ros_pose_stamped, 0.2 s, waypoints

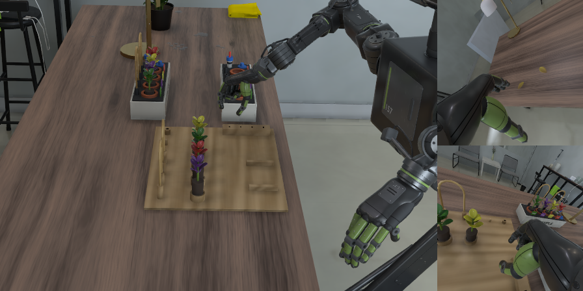R 401 -431 132, 26 12 -96, 74 -66 11, 27, tips 15 17 124, 15 75 125, 6 44 73, -10 40 65, -22 39 59. L 367 421 259, 1 0 -100, -96 -26 -1, 96, tips 15 12 123, 21 -106 124, 4 -106 125, -13 -107 122, -28 -104 102. Base. Camera 899 1297 1008, -23 -84 -49, -97 24 3
right_pose: {position: {x: 0.4005, y: -0.4314, z: 0.1317}, orientation: {x: -0.900, y: -0.411, z: -0.143, w: 0.002}}
right_gripper: {position: 0.0266}
right_thumb: {thumb_x: 0.0150, thumb_y: 0.0175, thumb_z: 0.1238}
right_index: {index_x: 0.0151, index_y: 0.0745, index_z: 0.1251}
right_middle: {middle_x: 0.0061, middle_y: 0.0436, middle_z: 0.0733}
right_ring: {ring_x: -0.0101, ring_y: 0.0403, ring_z: 0.0654}
right_little: {little_x: -0.0216, little_y: 0.0391, little_z: 0.0591}
left_pose: {position: {x: 0.3666, y: 0.4213, z: 0.2586}, orientation: {x: -0.795, y: 0.607, z: -0.002, w: 0.001}}
left_gripper: {position: 0.0960}
left_thumb: {thumb_x: 0.0151, thumb_y: 0.0120, thumb_z: 0.1231}
left_index: {index_x: 0.0211, index_y: -0.1057, index_z: 0.1242}
left_middle: {middle_x: 0.0040, middle_y: -0.1062, middle_z: 0.1253}
left_ring: {ring_x: -0.0125, ring_y: -0.1069, ring_z: 0.1215}
left_little: {little_x: -0.0281, little_y: -0.1044, little_z: 0.1022}
base: {forward: 0.0000, left: 0.0000, turn_left: 0.000}

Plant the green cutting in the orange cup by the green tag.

right_pose: {position: {x: 0.4095, y: -0.3912, z: 0.1255}, orientation: {x: -0.924, y: -0.344, z: -0.169, w: 0.009}}
right_gripper: {position: 0.0272}
right_thumb: {thumb_x: 0.0150, thumb_y: 0.0165, thumb_z: 0.1238}
right_index: {index_x: 0.0151, index_y: 0.0765, index_z: 0.1250}
right_middle: {middle_x: 0.0061, middle_y: 0.0442, middle_z: 0.0740}
right_ring: {ring_x: -0.0094, ring_y: 0.0398, ring_z: 0.0659}
right_little: {little_x: -0.0216, little_y: 0.0391, little_z: 0.0601}
left_pose: {position: {x: 0.3669, y: 0.4214, z: 0.2584}, orientation: {x: -0.795, y: 0.607, z: -0.002, w: 0.002}}
